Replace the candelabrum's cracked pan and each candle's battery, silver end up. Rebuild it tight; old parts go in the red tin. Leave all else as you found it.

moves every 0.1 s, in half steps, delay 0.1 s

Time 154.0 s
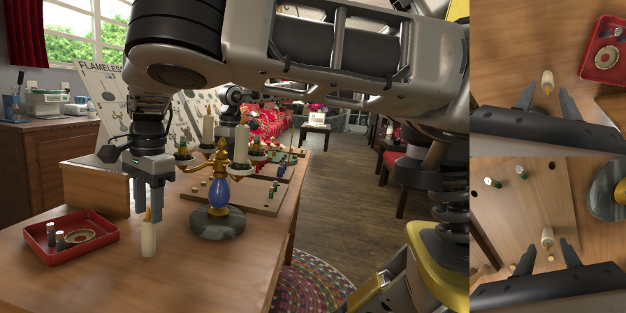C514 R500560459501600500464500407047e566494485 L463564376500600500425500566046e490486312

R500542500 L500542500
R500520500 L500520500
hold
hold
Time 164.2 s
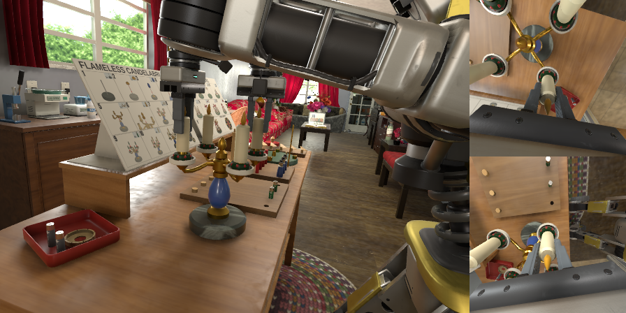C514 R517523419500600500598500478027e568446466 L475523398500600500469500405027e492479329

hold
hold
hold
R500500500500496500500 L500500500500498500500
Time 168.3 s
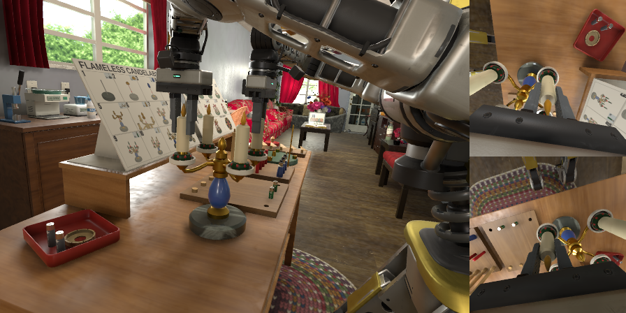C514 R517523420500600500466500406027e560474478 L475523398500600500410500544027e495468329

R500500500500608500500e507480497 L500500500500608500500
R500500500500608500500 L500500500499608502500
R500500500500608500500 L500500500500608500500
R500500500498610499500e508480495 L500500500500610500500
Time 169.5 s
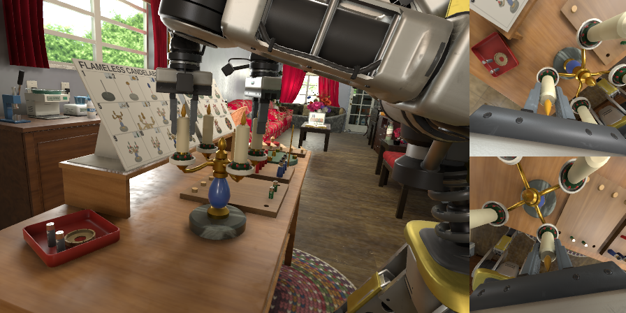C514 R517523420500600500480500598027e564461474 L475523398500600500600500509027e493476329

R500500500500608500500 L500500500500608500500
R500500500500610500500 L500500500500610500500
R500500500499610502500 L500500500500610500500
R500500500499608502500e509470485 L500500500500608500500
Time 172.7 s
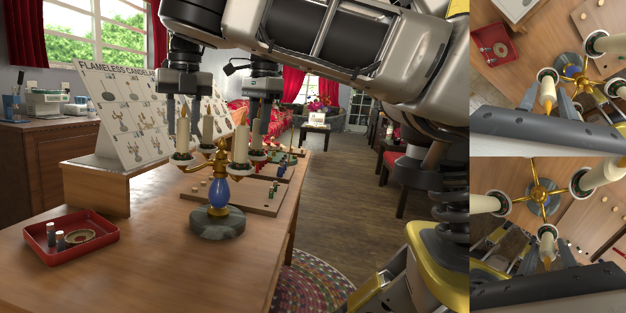C514 R517523420500600500444500583038e563463475 L475523398500600500588500547038e493476329

R500500500500392500500 L500500500500392500500
R500500500500390500500e495516504 L500502500500392500500
R500500500500390500500 L500500500500392500500
R500500500500392500500 L500500500500390500500
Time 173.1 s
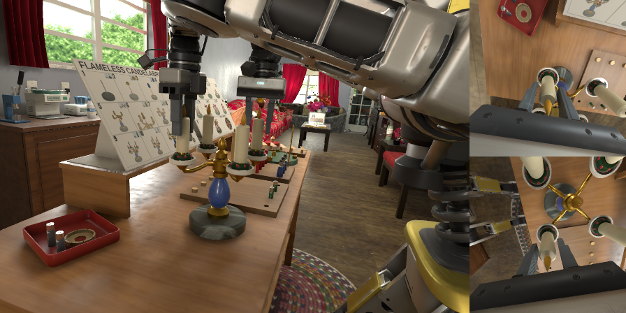C514 R517523420500600500401500514038e562468477 L475523398500600500525500597038e494472329

R500502500500392500500 L500500500500390500500
R500500500500392500500e496514502 L500500500500392500500
R500500500500392500500 L500498500500392500500
R500500500500392500500 L501500498500392500500
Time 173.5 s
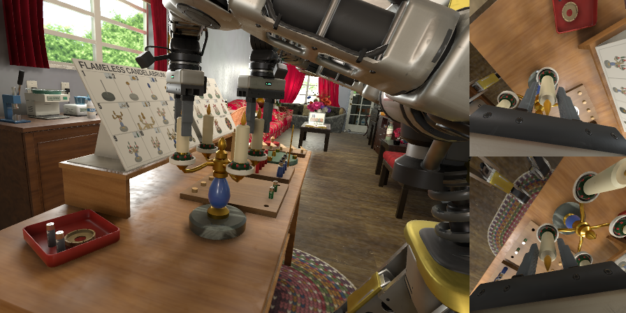C514 R517523420500600500417500445038e560472478 L475523398500600500454500589038e494470329

R500500500500390500500 L500500500500392500500
R500500500502394501500e496514502 L500500500500394500500
R500500500500428500500 L500500500500428500500
R501500498500472500500 L500500500500472500500
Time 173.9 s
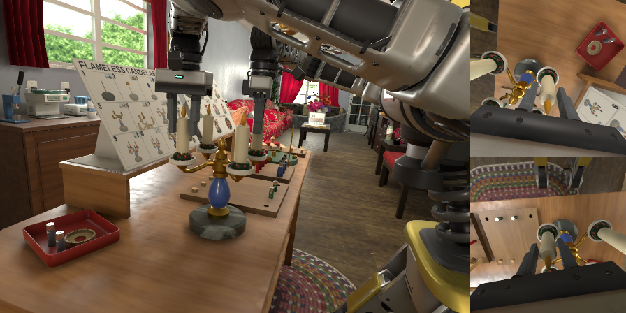C514 R517523420500600500485500401038e559476478 L475523398500600500404500526038e496467329

hold
R500500500500500500462 L500500500501500498462
hold
L500500500
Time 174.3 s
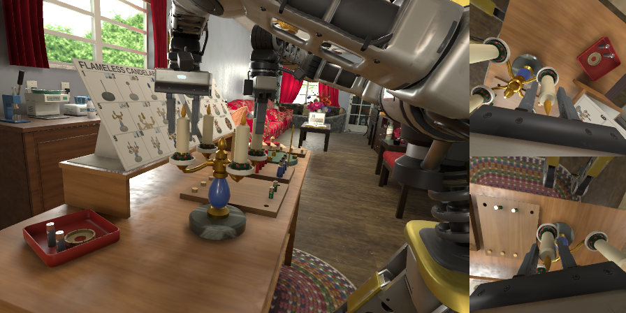C514 R517523420500600500507500400027e559477478 L475523398500600500400500504033e496467329

hold
R500500500500504500500 L500500500500504500500
R500500500500538500500 L500500500500538500500
R500500500500582500500e505484499 L500500500500582500500
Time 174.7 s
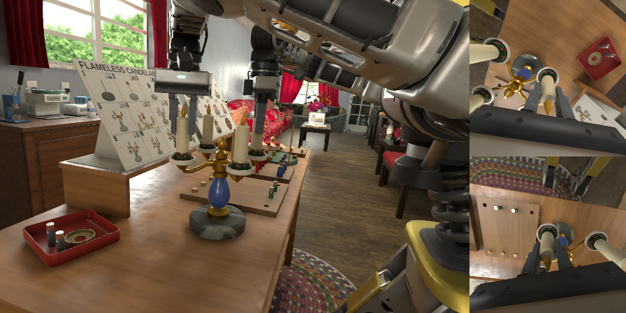C514 R517523420500600500507500400027e559477478 L475523398500600500400500504027e496467329

R500500500500604500500 L500500500500602500500
R500500500500608500500 L500500500500608500500
R500500500500608500500e505480499 L500500500500608500500e497506498
R500500500500608500500 L500500500500608500500
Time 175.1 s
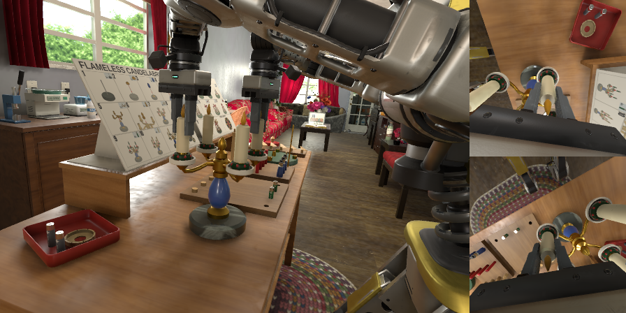C514 R517523420500600500439500421027e560473478 L475523398500600500428500569027e495470329

R500500500500608500500 L500500500500610500500
R500500500498608499500e507482497 L500500500500610500500
R500500500498610499500 L500500500500608500500
R500500500500610500500 L500500500500608500500
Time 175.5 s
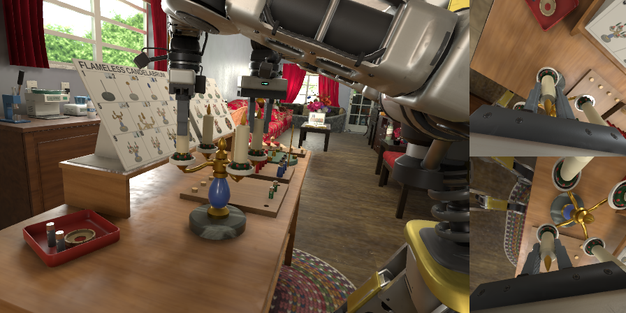C514 R517523420500600500400500491027e561469477 L475523398500600500502500600027e494472329

R500500500500608500500e508480495 L500500500500608500500
R500500500498608499500 L500500500500610500500
R500500500497610501500 L500500500500610500500
R500500500499610502500e509476493 L500500500500608500500
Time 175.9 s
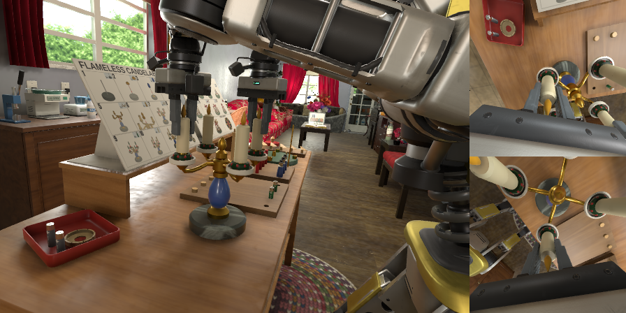C514 R517523420500600500426500568027e562465476 L475524398500600500575500566027e493475329

R500500500500608500500 L500500500500608500500
R500500500497608501500 L500500500500608500500
R500500500499608502500 L500500500500610500500
R500500500500608500500e509472489 L500500500500610500500
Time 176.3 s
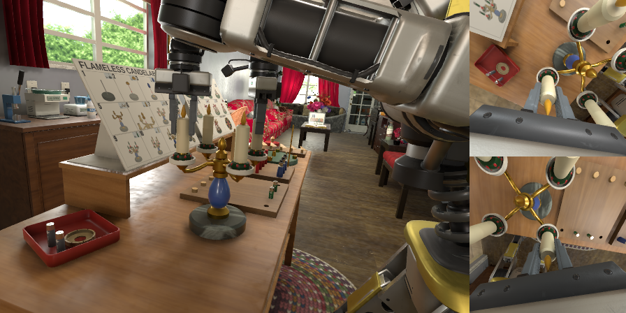C514 R517523420500600500490500600027e564460474 L475524398500600500600500499027e492477329

R500500500500610500500 L500500500500608500500
R500500500499610502500 L500500500500608500500
R500500500499608502500 L500500500500610500500
R500500500500608500500e510470483 L500500500500610500500
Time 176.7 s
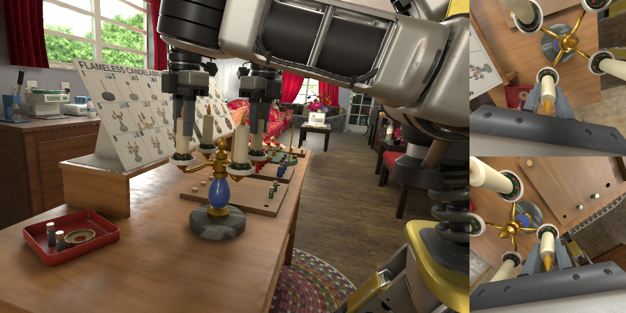C514 R517523420500600500575500567027e566455472 L475524398500600500559500419027e492479329

R500500500500608500500 L500500500500608500500
R500500500500606500500 L500500500500606500500
R500500500500572500500 L500500500500572500500
R500500500500528500500 L500500500500528500500
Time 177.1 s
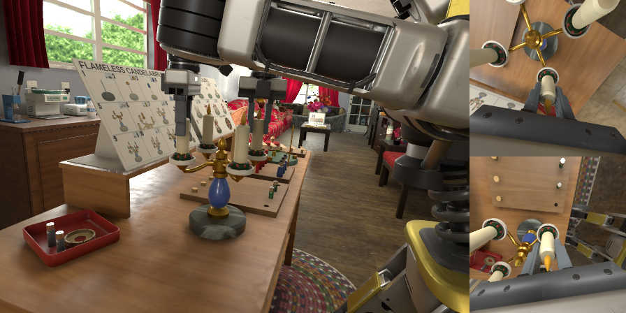C514 R517523420500600500600500491027e568449468 L475524398500600500480500402027e492481329

hold
hold
R500500500500500500511 L500500500500500500511
hold
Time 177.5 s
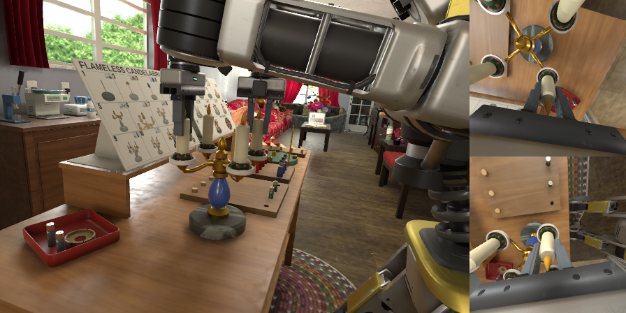C514 R517523420500600500598500478027e568448467 L475524398500600500468500405027e492481329

hold
hold
R500500500500482500500 L500500500500482500500e502492497
R500500500500440500500 L500498500500440500500
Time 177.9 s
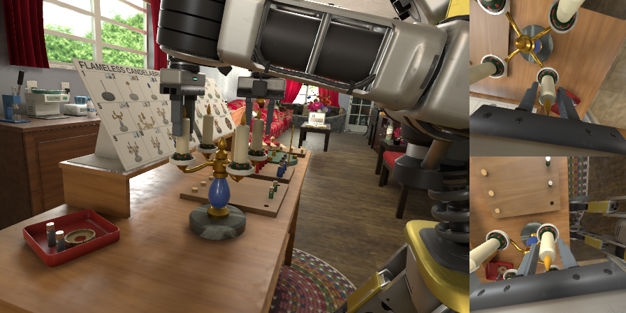C514 R517523420500600500598500478038e568448467 L475524398500600500468500405038e492481329

R500500500500404500500 L500498500500404500500
R500500500500392500500e493524516 L499500502500392500500
R500500500499392502500 L500502500500392500500
R500500500499392502500 L500500500500392500500
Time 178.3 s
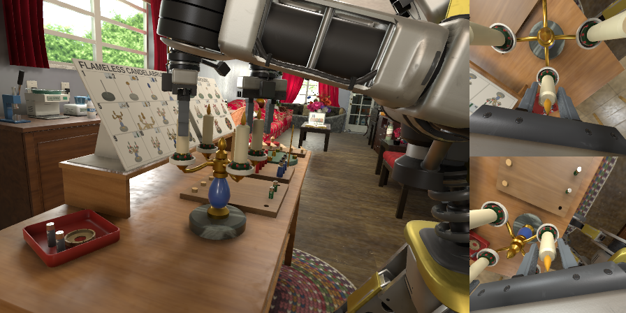C514 R517523420500600500592500539038e566452470 L475524398500600500529500404038e492479329

R500500500502392501500 L500500500500392500500
R500500500502392501500 L500500500500392500500
R500500500500390500500e493520508 L500500500500390500500
R500502500500390500500 L500500500502390501500
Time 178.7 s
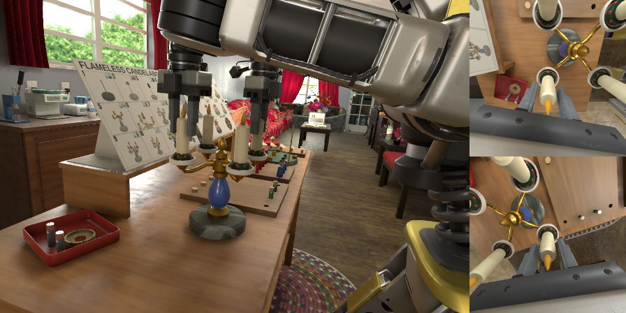C514 R517523420499600500533500594038e565459474 L475524398500600500590500457038e492478329

R500500500500392500500 L500500500502392501500e502486497
R500500500500392500500 L500500500500392500500
R500500500500392500500 L500500500500390500500
R500502500500392500500 L500500500500390500500
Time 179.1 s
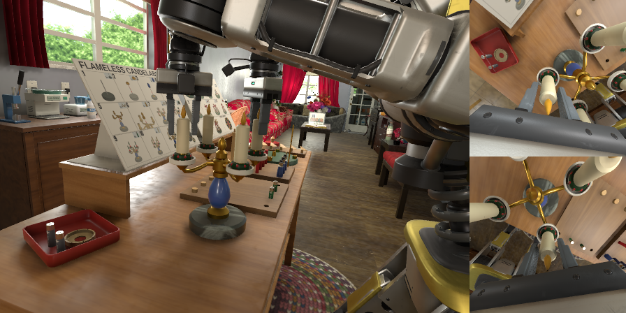C514 R517523420500600500453500588038e563463476 L475524398500600500593500538038e493475329

R500500500500392500500e495516504 L500500500500392500500
R500500500502390501500 L500500500500392500500
R500500500500390500500 L500500500500392500500
R500500500500392500500 L500500500500392500500
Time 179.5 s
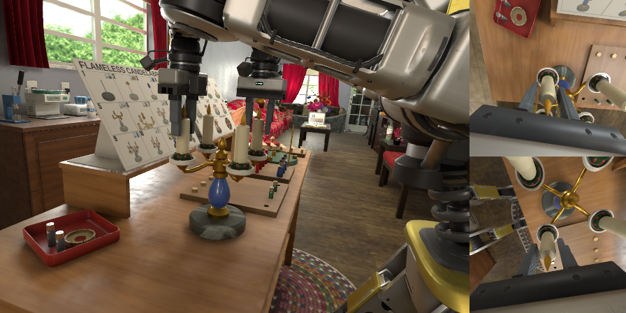C514 R517523420500600500403500524038e562468477 L475524398500600500534500594038e493474329

R500500500500392500500e498514503 L500500500500390500500e505484499
R500500500500392500500 L500498500500390500500
R500500500500392500500 L500498500500392500500
R500500500500392500500 L500500500500392500500
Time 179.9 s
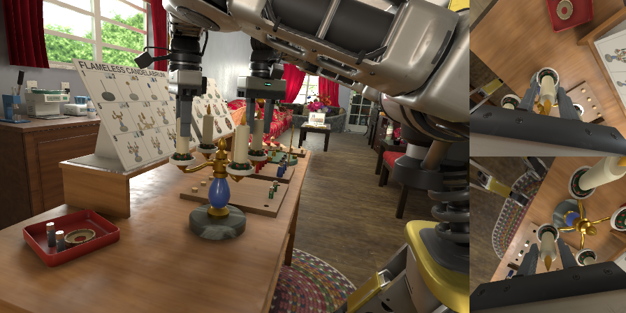C514 R518523420500600500417500445038e561472478 L475524398500600500454500589038e494471329

R500500500500390500500e496514502 L500502500500392500500
R500500500500390500500 L500500500500392500500
R500500500500408500500 L500498500500408500500
R500502500500452500500 L500500500500450500500
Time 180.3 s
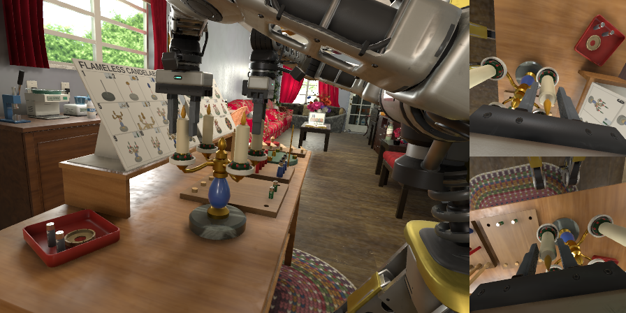C514 R517523420500600500485500401038e559476478 L475524398500600500403500526038e495468329

hold
R500500500
R500500500500500500462 L500500500500500500462
hold
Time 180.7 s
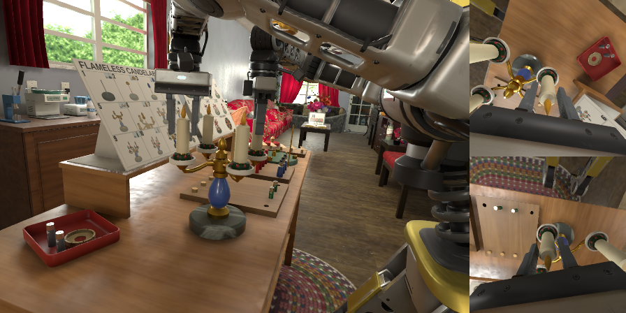C514 R517523420500600500506500400038e559477478 L475524398500600500400500504038e496467329

hold
hold
R500500500500516500500 L500500500500514500500
R500500500500556500500e504484498 L500500500500548500500
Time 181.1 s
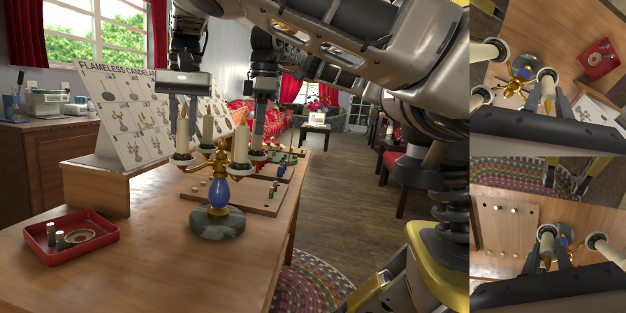C514 R517523420500600500507500400027e559477478 L475524398500600500400500504027e496467329

R500500500500588500500 L500500500500576500500
R500500500500598500500 L500500500500586500500
R500500500500600500500 L500500500500588500500
R500500500500600500500 L500500500500588500500
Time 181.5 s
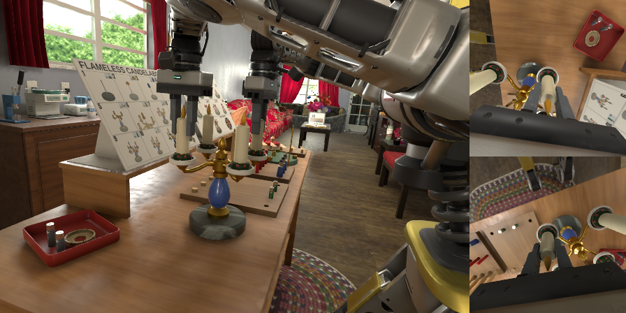C514 R517523420500600500452500412027e560474478 L475524398500600500414500551027e495469329

R500500500500600500500e507480497 L500500500500586500500
R500500500500600500500 L500500500500586500500
R500500500500600500500 L500500500500588500500
R500500500500600500500 L500500500500588500500
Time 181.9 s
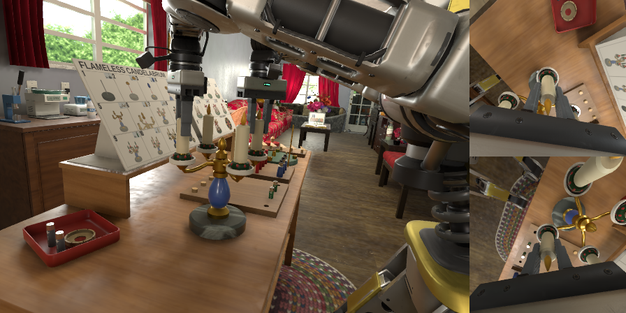C514 R517524420500600500405500470027e561470477 L475524398500600500464500593027e494472329

R500500500500600500500e507480497 L500500500500586500500e498502499
R500500500498600499500 L500500500500586500500
R500500500500600500500 L500500500500586500500
R500500500500600500500e508480495 L500500500500588500500
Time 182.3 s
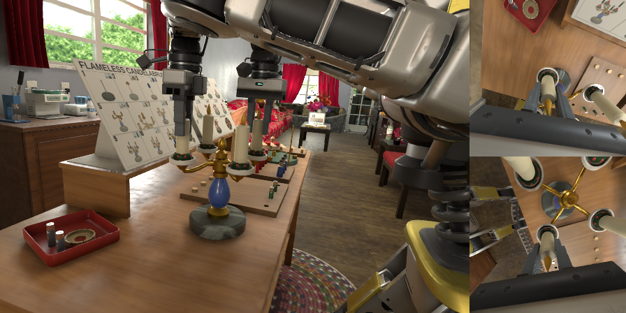C514 R517524420500600500411500545027e562467476 L475524398500600500529500596027e493473328

R500500500499600502500 L500500500500588500500
R500500500499602502500 L500500500500586500500
R500500500498602499500e509478493 L500500500500586500500
R500500500499600502500 L500500500500588500500
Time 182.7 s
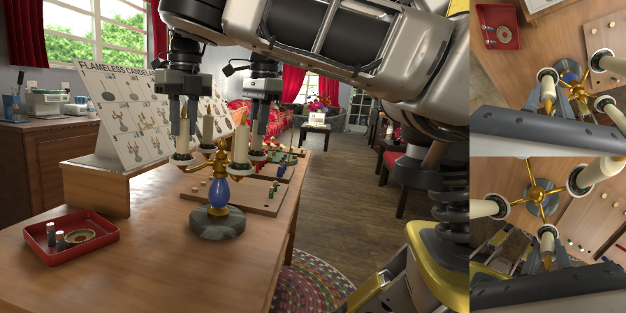C514 R517524420500600500458500591027e563463475 L475524398500600500577500564027e493475328

R500500500499600502500 L500500500500588500500
R500500500500600500500 L500500500500586500500
R500500500500600500500 L500500500500586500500
R500500500499600502500e509474489 L500500500500588500500
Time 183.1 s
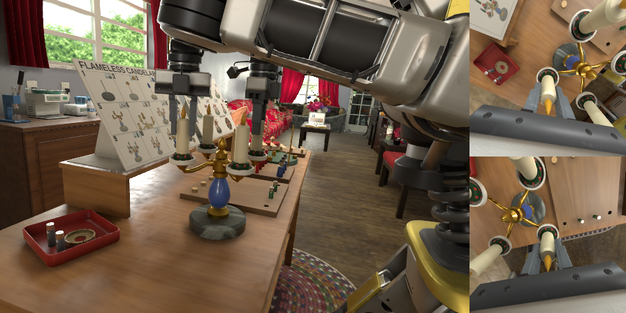C514 R517524420500600500542500591027e564458473 L475524398500600500600500494027e492477329

R500500500499584502500 L500500500500586500500
R500500500500548500500 L500500500500578500500
L500500500500574500500
L500500500500574500500
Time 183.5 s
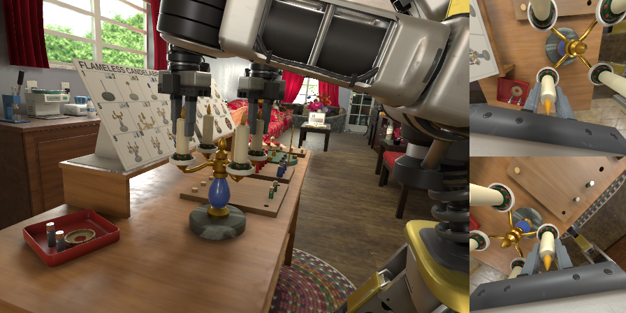C514 R517524420500600500583500555027e566454471 L475524398500600500577500436027e492479329

L500500500500564500500
L502500501500536500500
hold
hold
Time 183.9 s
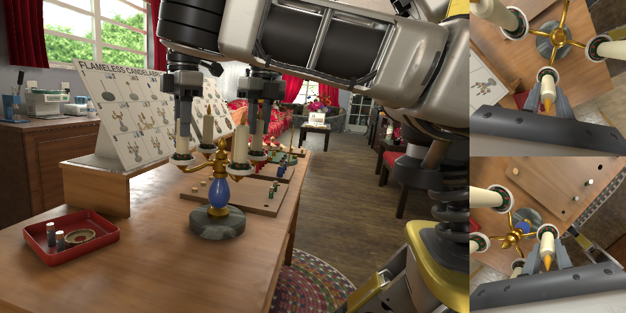C514 R517524419500600500584500554027e566454471 L475524398500600500545500411027e492479329

R499500502500504500511 L504500500500504500511
hold
hold
L500500500
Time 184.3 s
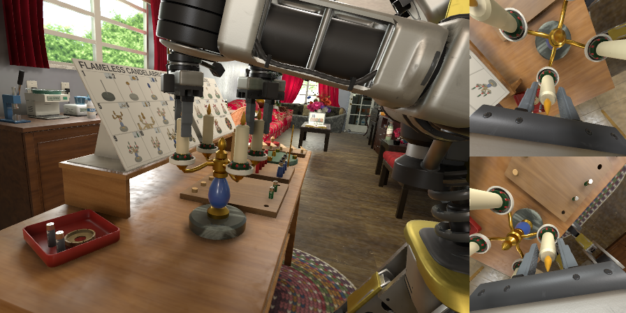C514 R517524420500600500585500553038e566454471 L475524398500600500544500410038e492479329

R500498500
R500488500 L498490499
R500474500 L500474500
R500446500 L502446501
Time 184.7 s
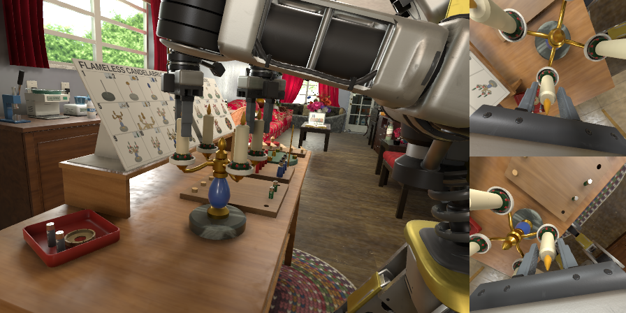C514 R517523420500600500585500552038e566453471 L475523398500600500543500410038e492479329

R500420500 L500422500
R501404503 L501406498e520442514
R499402506498500499503 L502400497e527430514
R493426516498510499500 L507416488500508500500e525436501
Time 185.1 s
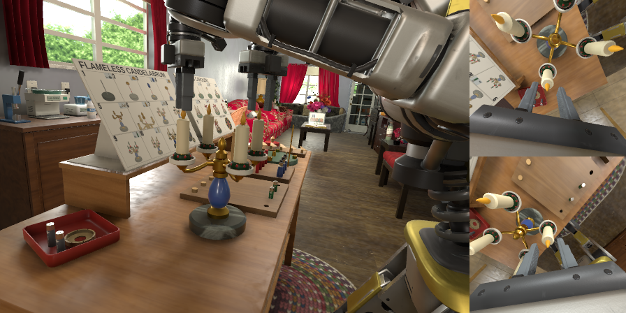C514 R517507420500600500585500552038e570449470 L475507398500600500543500410038e495470331

R484462528500524500503 L514440476500516500505e518452481
R478488538500532500500 L517466468500524500500e511468467
R474498543500536500500 L519482465500532500500e507478460
R472502544500536500500 L522494462500536500500e503488453
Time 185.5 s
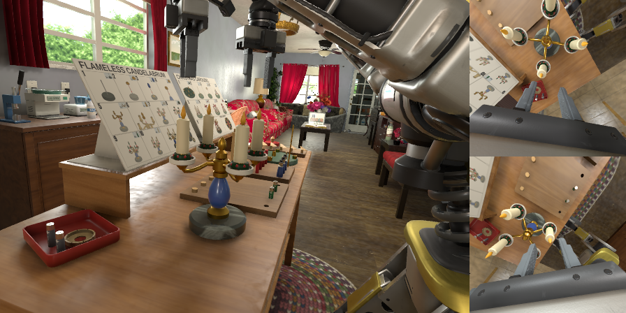C514 R514496426500600499592501539044e572447469 L478493393500600500533500406043e499459328

R470504538501536498500 L525500461500536500500
R464508530501536498500 L529506466498534499500
R458512519502534501503 L535510472498534499503
R459514510502534501500 L536514482500534500500
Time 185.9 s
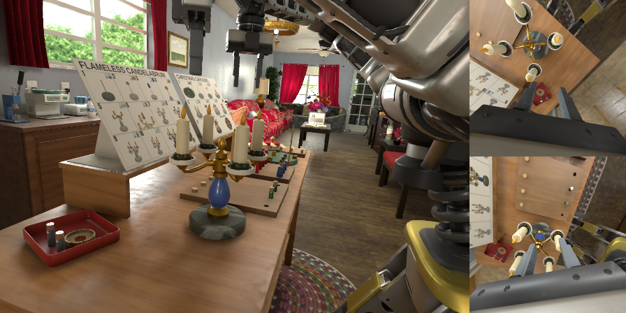C514 R507497434500600499599500512044e570447469 L483493385500600500506500400043e499458318

R464514502500536500500 L535516488500534500500
R466514498500536500500 L533516496498534499500
R465514496500534500500e478498475 L531516502498534499500
R463516492499534502500 L532518505500534500500
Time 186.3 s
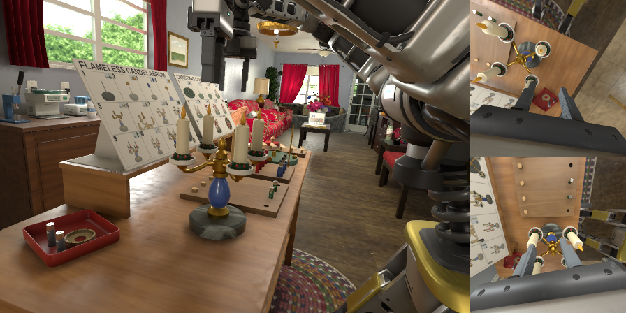C514 R499500435500600500599500485047e565448465 L491496383499600500480500402046e498461313

R461516488499536502500 L534520506501536498500
R460518485500534500500 L536520510501536498500
R463518485500532500500 L537522513500534500500e497504510
R470514487500524500500 L537522513500532500500e497502512
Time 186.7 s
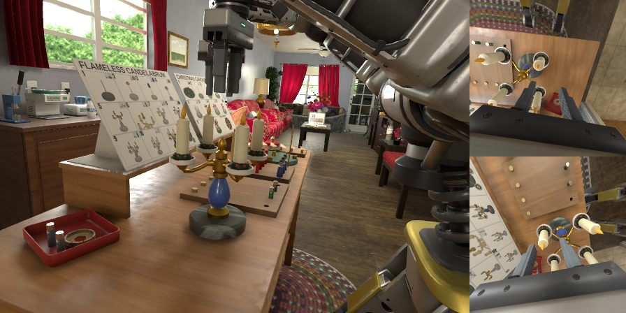C514 R490503433500600499591500459047e558449459 L499500384500600500454500411046e497463314

R481510493500516500500 L536522514498530499500e496506514
R490504497 L528518512498524499500
L518512509500516500500
hold
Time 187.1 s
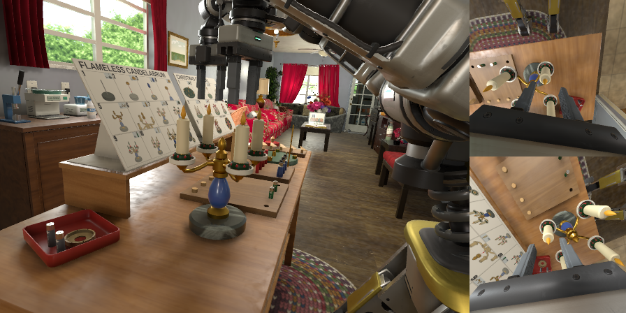C514 R486506431500600499585499447047e554451455 L505505386500600500437499423046e496464317

L502502501
hold
L500500500
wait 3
R499518497502500501500 L499516502
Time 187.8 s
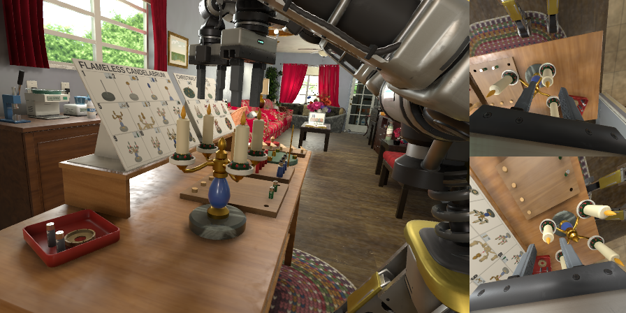C514 R486506431500600499585499447047e554450455 L507506387500600500433500426046e496464317

R499538495 L496536502501498498500
R499562497 L497560501
R500574500 L500574500
R499564502 L500564500
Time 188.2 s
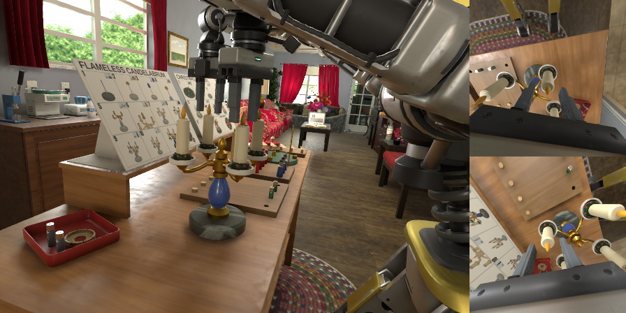C514 R486516430500600500585500447047e553453456 L507516387500600500434500425046e494468317

R500542500 L500542500
R501520498 L500520500
hold
hold
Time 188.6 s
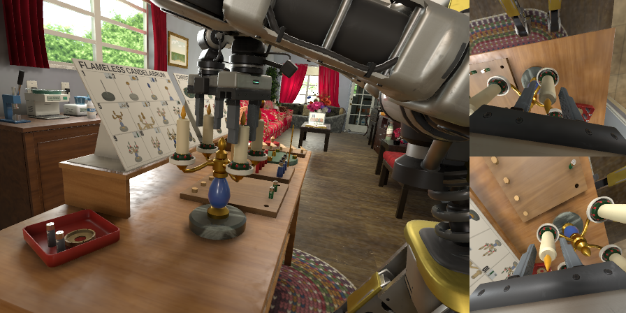C514 R486524430500600500585500447047e551456457 L507524388500600500434500425046e493473317

R500500500500498500460 L500500500500500500460
R500500500500498500460 L500500500500500500460
R500500500500500500471 L500500500500500500460
L500500500500500500490
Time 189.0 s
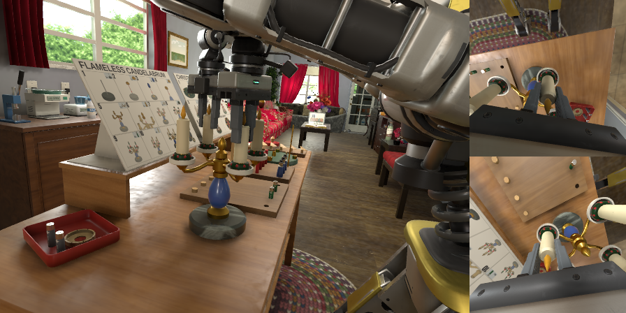C514 R486524430500600500585500448027e551456458 L507524388500600500434500425027e493473317

L500500500500500500490
L500500500500500500490
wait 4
R500500500500454500500 L500500500500454500500e505484499
R500500500500408500500 L500498500500408500500
R499500502500392500500 L500498500500392500500
R499500502500392500500 L500500500500392500500
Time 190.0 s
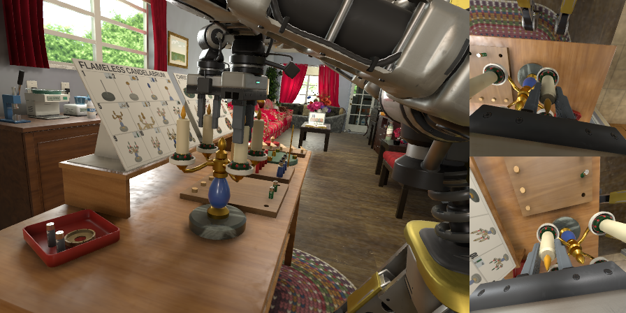C514 R486524430500600500595500470027e551458459 L507524388500600500453500411027e493471316

R499500502502392501500 L500500500500392500500e510474499
R499500502502392501500 L500500500500390500500
R499500502502392501500e497510505 L500500500500390500500
R499500502502390501500 L500500500500392500500
